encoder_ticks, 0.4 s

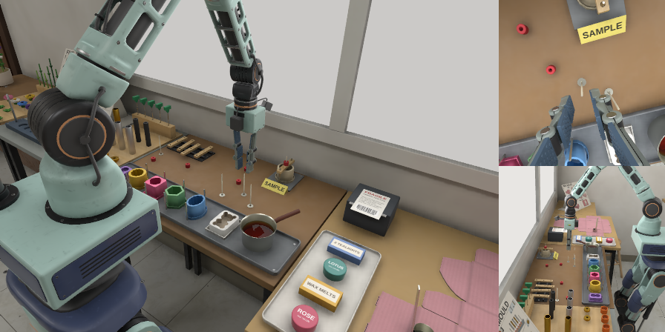R joints 15 37 14 110 -16 35 9, 491 -29 116, 0 -1 -100, 0 -100 1, 26. Torso joints 421. Base. Camera -229 -519 634, 72 47 -52, 56 -83 3
2218,2466,2211,3304,1871,2443,2154,26,421,0,0,2048

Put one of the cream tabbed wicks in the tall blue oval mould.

2204,2509,2193,3300,1859,2403,2165,25,421,0,0,2048
